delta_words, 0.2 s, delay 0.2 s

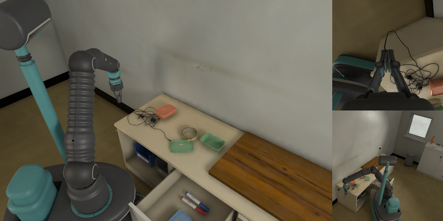R -322 821 1188, 0 100 0, 92 0 39, 0. Camera 1282, -3 61 79, 100 4 0

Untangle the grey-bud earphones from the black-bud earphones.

R left 28 up 13 away 27 cw 4
